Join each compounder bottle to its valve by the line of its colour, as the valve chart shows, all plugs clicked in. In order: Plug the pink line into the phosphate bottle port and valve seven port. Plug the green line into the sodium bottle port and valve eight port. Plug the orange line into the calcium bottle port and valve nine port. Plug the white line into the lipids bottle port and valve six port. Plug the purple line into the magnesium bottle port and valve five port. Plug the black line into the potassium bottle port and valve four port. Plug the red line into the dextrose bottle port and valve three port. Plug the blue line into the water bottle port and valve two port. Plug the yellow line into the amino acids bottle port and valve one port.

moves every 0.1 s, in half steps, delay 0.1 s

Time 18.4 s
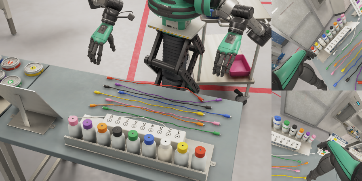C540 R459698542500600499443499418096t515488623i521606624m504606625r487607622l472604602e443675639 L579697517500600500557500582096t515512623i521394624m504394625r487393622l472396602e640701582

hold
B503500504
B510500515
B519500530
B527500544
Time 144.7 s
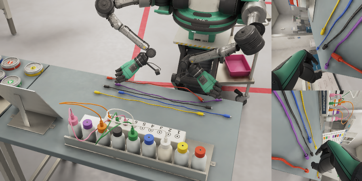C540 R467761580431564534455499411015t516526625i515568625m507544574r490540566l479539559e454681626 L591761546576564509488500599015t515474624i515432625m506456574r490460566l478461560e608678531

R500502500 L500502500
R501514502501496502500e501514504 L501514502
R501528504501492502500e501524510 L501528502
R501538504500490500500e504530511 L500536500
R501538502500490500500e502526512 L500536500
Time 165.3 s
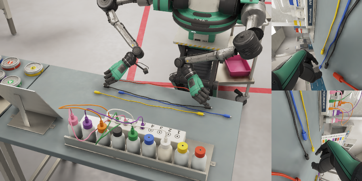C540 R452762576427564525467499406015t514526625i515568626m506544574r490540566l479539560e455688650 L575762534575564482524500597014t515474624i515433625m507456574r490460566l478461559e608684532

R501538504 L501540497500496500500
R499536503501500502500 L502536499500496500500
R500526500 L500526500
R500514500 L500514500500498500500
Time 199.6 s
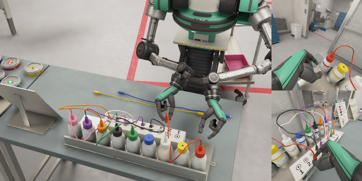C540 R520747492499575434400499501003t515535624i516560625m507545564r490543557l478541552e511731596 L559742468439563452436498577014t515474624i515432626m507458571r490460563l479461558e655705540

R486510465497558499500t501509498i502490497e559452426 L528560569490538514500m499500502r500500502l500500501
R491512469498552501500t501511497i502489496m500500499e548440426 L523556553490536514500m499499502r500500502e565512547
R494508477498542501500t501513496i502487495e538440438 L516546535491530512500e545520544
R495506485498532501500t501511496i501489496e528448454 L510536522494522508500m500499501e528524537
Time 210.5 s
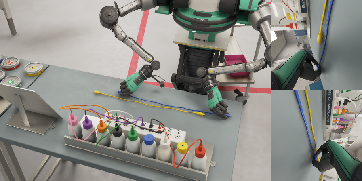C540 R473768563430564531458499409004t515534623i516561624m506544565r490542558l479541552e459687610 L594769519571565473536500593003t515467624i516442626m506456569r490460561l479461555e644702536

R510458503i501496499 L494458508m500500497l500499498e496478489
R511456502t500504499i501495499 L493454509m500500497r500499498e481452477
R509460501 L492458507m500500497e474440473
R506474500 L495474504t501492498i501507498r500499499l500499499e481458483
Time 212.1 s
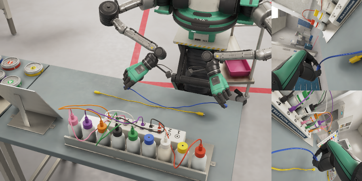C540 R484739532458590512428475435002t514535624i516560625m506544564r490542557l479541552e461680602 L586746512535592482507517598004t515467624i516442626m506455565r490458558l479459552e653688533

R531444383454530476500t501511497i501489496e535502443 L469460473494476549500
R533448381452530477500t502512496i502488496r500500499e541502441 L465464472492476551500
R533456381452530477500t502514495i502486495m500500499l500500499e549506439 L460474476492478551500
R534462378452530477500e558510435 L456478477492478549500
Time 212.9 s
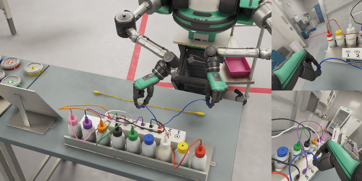C540 R498724483485592465403479487002t514536624i516560625m506545563r490543556l478542551e485683577 L566739503477594476463514592004t515467624i516442625m506455565r490458558l479459552e654693535

R530506390452530477500e595514450 L458512483494478549500
R525514407454528478500 L467512484493480547500
R517518433462524483500 L476508485494482538500
R510522454471518489500 L485506488495486529500
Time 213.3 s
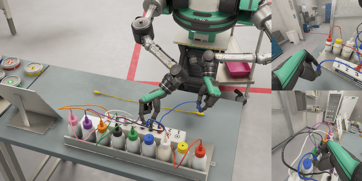C540 R503727462489579440401496514002t514535624i516559625m506545563r490543556l478542551e505686568 L558741499451580466446502584004t515467624i516442626m506455565r490458558l479459552e652699536

R503518473481510494500 L493504492498492518500
R502510487490504495500 L498500494497496510500
R501504496495502498500t502512496i502488496 L499500498499498504500
Rt502507498i501493498 L500500500
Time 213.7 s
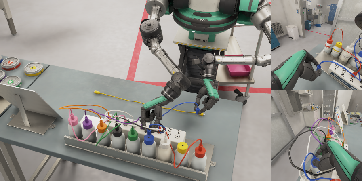C540 R504729459489575435401501517002t514535624i516560625m506545563r490543556l478542551e510687567 L557741498447577464443500582004t515467624i516442626m506455565r490458558l479459552e653701537

Rt502505499i501495499
Rm500500501r500499501l501500501
Ri501494498
R497500499499500498500t501506498m500500502
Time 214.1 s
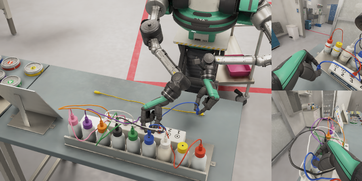C540 R504729459489575435402500517003t515535624i516560625m506545563r490543557l478542551e510687567 L557741498447577464443499582004t515467624i516442626m506455565r490458558l479459552e653701537

R497500497500500494500
R497502497500500494500
R498502501499500496500
R501506502
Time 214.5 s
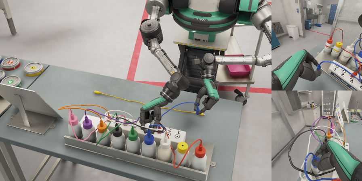C540 R503730459491575434402504517003t515535624i516560625m506545565r490542557l479542552e510687567 L557741498447577464443499582004t515467624i516442626m506455565r490458558l479459552e653701537

R500506500
R502506499
R500506500
Rt501507498i501493498
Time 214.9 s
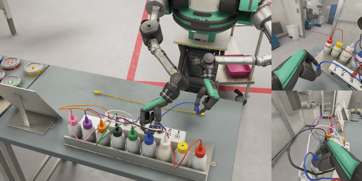C540 R503730458491575434402504517003t516535624i516560625m506545565r490542557l479542552e510688567 L557741498447577464443499582004t515467624i516442626m506455565r490458558l479459552e653701537

Rt500509498i501491498m500500499
Rt500510497i501490497
Rt500511496i502488496r500501499
Rt500514495i502486494m500500499
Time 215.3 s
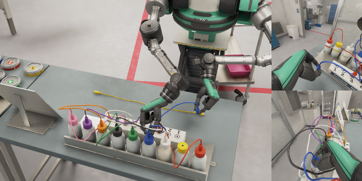C540 R503731458491575434402504517002t516535624i516559625m507545564r490543557l479542552e510688567 L557741498447577464443499582004t515467624i516442626m506455565r490458558l479459552e653701537

R499508503t501523491i504477490
R499512503t502527488i504474487
R499516503i505474488l500500499
R500520500
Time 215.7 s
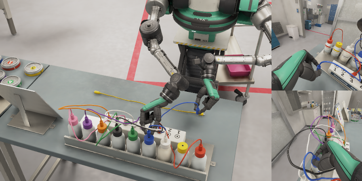C540 R503731459491574434402504517001t517536624i517559625m507545563r490543556l479542551e510688567 L557741498447576464443499582004t515467624i516442626m506455565r490458558l479459552e653701537

R500524500
R500530500
R500532500
hold
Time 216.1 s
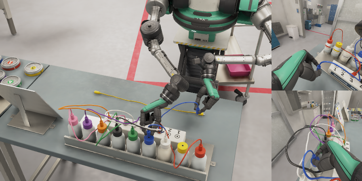C540 R503734459491575434402504517001t518537623i516559625m507545563r490543556l478542551e511689567 L557741498447577464443499582004t515467624i516442626m506455565r490458558l479459552e653701537

R502506499
R503496501t501527488
R501488502
R500486500
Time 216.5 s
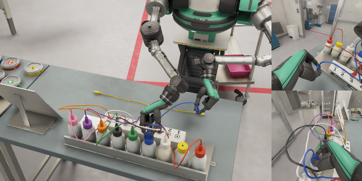C540 R503733459491575434402504517001t516537623i516559625m507545563r490543556l478542551e510689567 L557741498447577464443499582004t515467624i516442626m506455565r490458558l479459552e653701537

R498488501t502525489i505475489
Rt501517494i503482494m500500499
Rt500511496i502488496
hold
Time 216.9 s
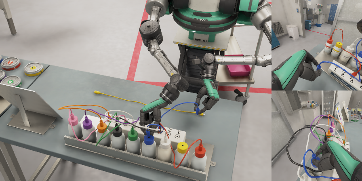C540 R503732459491575434402504517002t516536624i516560625m507545562r490543556l478542551e510688567 L557741498447577464443499582004t515467624i516442626m506455565r490458558l479459552e653701537

Rt500512496
R503500501497500503500
R503500501494500506500
R503502501490500508500
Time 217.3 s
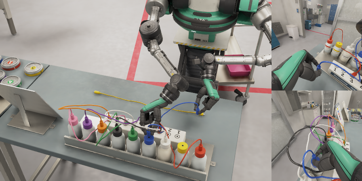C540 R503732459490573433402502517002t515535624i516559625m507545562r490543556l478542551e509689568 L557741498447577464443499582004t515467624i516442626m506455565r490458558l479459552e653701537

R503502501490500508500
R503504501491500505500
R500504500
R498506501
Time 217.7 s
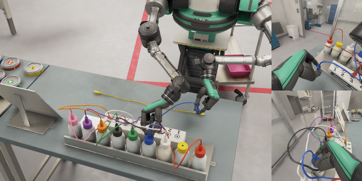C540 R503732459487569429401499517002t515535624i516559625m507545562r490543556l478542551e508691568 L557741498447577464443499582004t515467624i516442626m506455565r490458558l479459552e653701537

R498506501
R500506500
R500506500
Rt501514496i502487496m500500501
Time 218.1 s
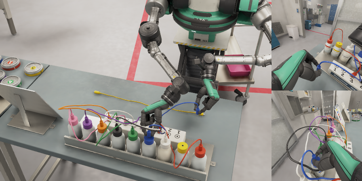C540 R503733459487569429402499517002t516535624i516559625m507545562r490543556l478542551e509691568 L557741498447577464443499582004t515467624i516442626m506455565r490458558l479459552e653701537

Rt501517494i503484494
Rt501520492i503481492
Rt502523491i504478491
Rt502525489i505475489
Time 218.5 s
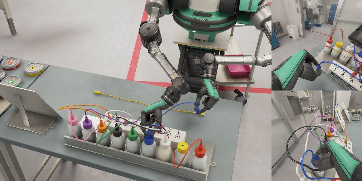C540 R503733459487569429402499517001t516536624i516559625m507545563r490543556l478542551e509691568 L557741498447577464443499582004t515467624i516442626m506455565r490458558l479459552e653701537

R500506500t503528488i505473487
R498508501
R501514502i505473487
R502518499
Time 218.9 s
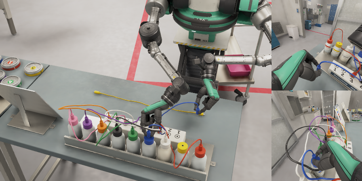C540 R503734459487569428402499517001t517536624i516559625m507545563r490543556l478542551e509691568 L557741498447576464443499582004t515467624i516442626m506455565r490458558l479459552e653701537

R502522499
R502526499
R502526499
R501526497
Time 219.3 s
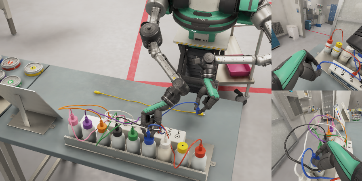C540 R503735459486568428402499518000t519537624i517559625m507545563r490543556l478542551e510692568 L557741498447576464443499582004t515467624i516442626m506455565r490458558l479459552e653701537

R501518497
R501510497
R501504496
R499498498
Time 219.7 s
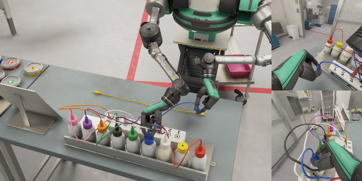C540 R503735459487569428402499517000t519536624i517559625m507545563r490543556l478542551e509692568 L557741498447577464443499582004t515467624i516442626m506455565r490458558l479459552e653701537

R499496498
R500496500
Rt500520492i503480492m500500499
Rt500517494i503483494
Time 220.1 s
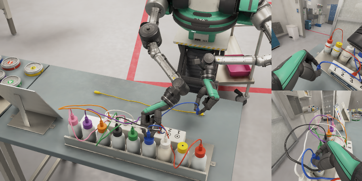C540 R503735459487569429401499517001t517536624i516559625m507545562r490543556l478542551e509692568 L557741498447577464443499582004t515467624i516442626m506455565r490458558l479459552e653701537

Rt499515495i502485495
R500498500t499513496i502487496
Re501492497
Rt500514495i502486495
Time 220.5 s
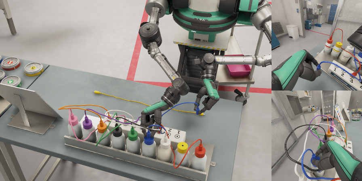C540 R503734459487569429402499517002t516536624i516560625m507545562r490543556l478542551e509691568 L557741498447577464443499582004t515467624i516442626m506455565r490458558l479459552e653701537

R500504500
R500508500
R502514499
R502518499t500517494i503483494m500500501
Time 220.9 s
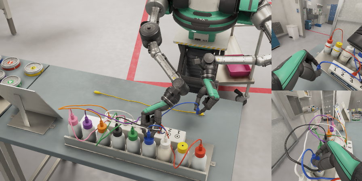C540 R503735459487569428402499517002t517536624i516559625m507545562r490543556l478542551e510691568 L557741498447576464443499582004t515467624i516442626m506455565r490458558l479459552e653700537

R502524499t501520493i504481493
R502530499t501523491i504478491
R501530497t500525489i503475489
Rt499527488i502472487
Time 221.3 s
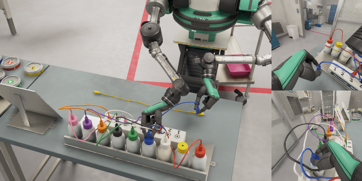C540 R504736459487568428402499517000t520537624i519560626m507545563r490543556l478542551e510692568 L557741498447576464443499582004t515467624i516442626m506455565r490458558l479459552e653700537

R499518496t499528487i502471486
R499510498
R499502498
R498496501504500499500
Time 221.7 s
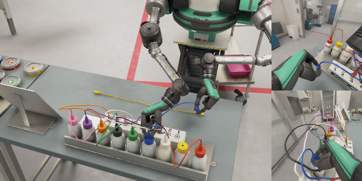C540 R503735459487568428401499517000t517537624i516559625m507545563r490543556l478542551e509691568 L557741498447577464443499582004t515467624i516442626m506455565r490458558l479459552e653701537

hold
Rt502526489i505474489
Rt500518493i503482493m500500499
Rt500514495i503486495
Ri503485495
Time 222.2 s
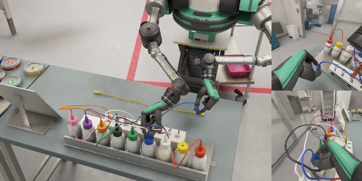C540 R503735459487569429401499517001t516536624i516560626m507545562r490543556l478542551e509691568 L557741498447577464443499582004t515467624i516442626m506455565r490458558l479459552e653700537

R501502502t500515495
R501506502m500500501
R500510500
R500514500t500517494i502482494
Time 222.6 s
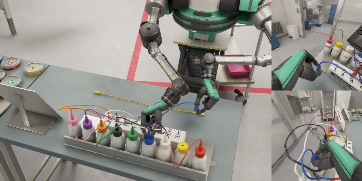C540 R503735459487569429401499517002t517536624i517560626m507545562r490543556l478542551e509691568 L557741498447577464443499582004t515467624i516442626m506455565r490458558l479459552e653700537

R500520500t500520493i502479492
R502526499t500523491i503476490
R502532499t501527489i505474488
R502538499t502530487i506471486
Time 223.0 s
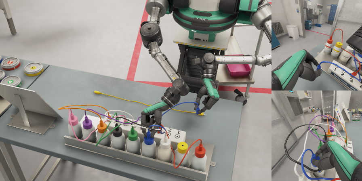C540 R503735459486568428402498517001t519536624i518559626m507545563r490543556l478542551e510692568 L557741498447576464443499582004t515467624i516442626m506455565r490458558l479459552e653700537

R501538497t501532485i505468484
R501536497i505469484
R501528497
R499516498
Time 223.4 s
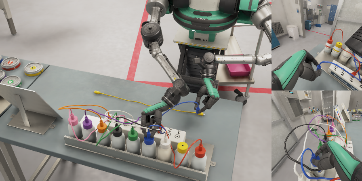C540 R503735459486567427402498517001t518536624i517559626m507545563r490543556l478542551e510692568 L557741498447576464443499582004t515467624i516442626m506455565r490458558l479459552e653700537

R499506498
R500498500
R500496500
hold
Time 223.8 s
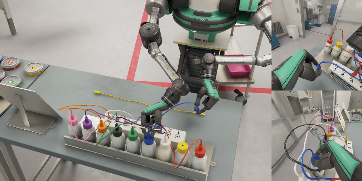C540 R503735459487569429401499517001t517536624i516559626m507545563r490543556l478542551e509692568 L557741498447577464443499582004t515467624i516442626m506455565r490458558l479459552e653701537

Rt501526489i505475489m500500499
Rt500518494i503483494r499500499
Rt500516495i503485495
Rt500510496i502490496m500500502r500499501l500499501
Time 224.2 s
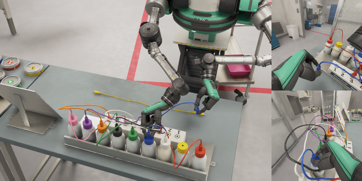C540 R503735459487569429401499517002t516536625i516560626m507545562r490543556l478542551e509692568 L557741498447577464443499582004t515467624i516442626m506455565r490458558l479459552e653700537

R500502500t499499499i500500499m500499507r500498507l501499503
Rt499491499i499507499m499499510r500498506l501498507
Rt499491500i499508500m499499506r500498508l500499505
Rt498491500i499507500r500499505
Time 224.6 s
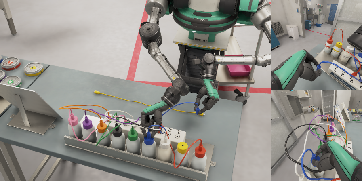C540 R503735459487569429401499517010t516529624i515565625m506544571r490540563l479540556e509692568 L557741498447577464443499582004t515467624i516442626m506455565r490458558l479459552e653700537

Ri500503500m500500502l500500502
Rt500499500
Ri500499500m500500502
R501498504m500500502l501500501
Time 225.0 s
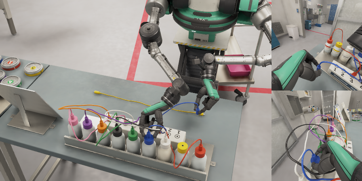C540 R503735459487569429401499517016t515525624i515568625m506543573r490540566l478540558e509692568 L557741498447577464443499582004t515467624i516442626m506455565r490458558l479459552e653700537

R500496506
R501492516e472496505
R503486527
R506476530498496501500
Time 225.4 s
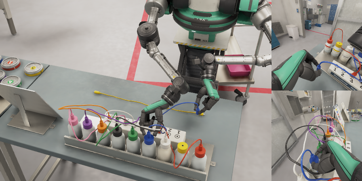C540 R504733463487569429401499517015t515526624i515567625m506543574r490540566l479540559e504691570 L557741498447577464443499582004t515467624i516442626m506455565r490458558l479459552e653701537

R506466530496492499500
R508452546494488500500
R507444569491484499500e406488546
R502460597491482499500e395494564 Lt502493498i501506498
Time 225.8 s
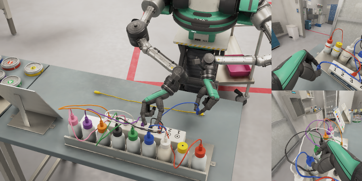C540 R506724471493566425400500509015t515526624i515567625m506543574r490540566l479540559e489690576 L557741497447577464443499582004t515467624i516442626m506455565r490458558l479459552e653701537

R495488612491482499500e400504577 L498498501
R489526614491484499500e415528589 L485498495498496501500
R484552607491482499500e431554600 L468498488498492501500
R481572598491482499500e445564608 L441500476498486501500
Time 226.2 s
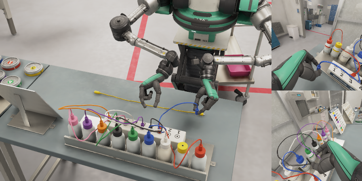C540 R504727494503560420400500497015t515526624i515567625m506543574r490540566l479540559e471695594 L554741496447576462441500581003t515467624i516442625m506455565r490458558l479459552e649701536

R478582588491482499500e458562612 L416502466499484503500
R477588580489482498500e472558614 L401510460499482503500i501507498
R479590573489482500500e484552612 L403520460499482503500t501491498i501509497m500500499r500499499l500500499
R483584561489484500500e494542597 L419530462496482501500t502490497i502510497l500499499
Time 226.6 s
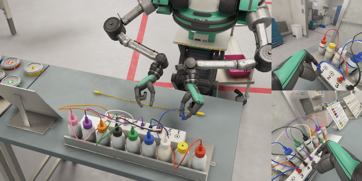C540 R500746512514554417402500483015t515526624i515567625m506543574r490540566l479540559e465707617 L533744487452575454431499572003t515467624i516442625m506455564r490458557l478459552e626704535

R487572547491486499500e500530578 L438530467496484501500t502488497i502512496
R490558531494488500500e503524558 L457528473497486503500t502487496i502513495m500500499r500499499
R494542519494490500500e506520540 L472522480499490503500t502485495i502514494
R497524510e507516525 L485516488i502514495m500500499
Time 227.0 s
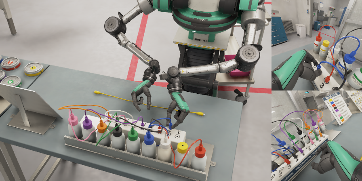C540 R498756517521550416403499475015t515526624i515567625m506543574r490540566l479540559e465712630 L525748482455574449425500566003t516466624i516442625m507455563r490457556l478458551e610705539

R499512503e507512514 L494508494500498500500t502488496i502512496l500500499
R500502500500498500500 L499502496500498500500t501493498i501507498
Lt501494498i501506498
Lm500500501r500501501l501501501
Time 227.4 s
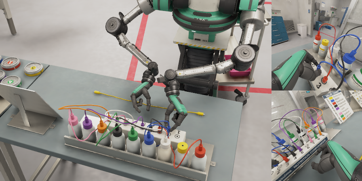C540 R498758518522550416404499474015t515526624i515567625m506543574r490540566l479540559e466714632 L524749481456574449424500565004t516467624i516442625m507455563r490457556l478458551e608705539

R500500500
hold
L500504500
L501510502
L501510502
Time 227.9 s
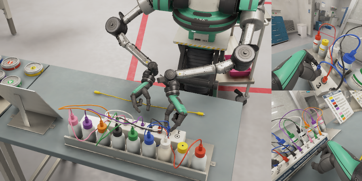C540 R498758518522550416403499474015t515526624i515567625m506543574r490540566l479540559e466714632 L524750481456574449424500565004t516467624i516442625m507455564r490458557l478459552e608705540

L502506499
L500506500
L500508500
L500506500
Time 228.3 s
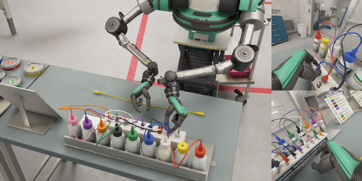C540 R498758518522550416403499474015t515526624i515567625m506543574r490540566l479540559e466714632 L524752481456574449424500565003t516467624i516442625m507455564r490458557l478459552e608706540

L502506499
hold
Lt500493498i501507498m500501501
L500502500t499491498i501509498
